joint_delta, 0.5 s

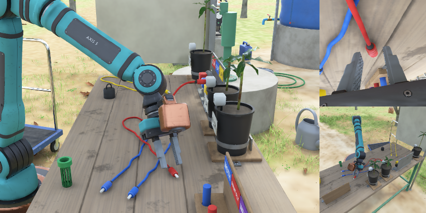R joints 28 6 111 -34 39 61, 659 -409 31, 23 -53 -82, 92 40 0, 32. Camera 613 -1231 495, 2 94 -35, 100 -2 -1

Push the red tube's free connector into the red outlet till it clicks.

R505512502490488504468
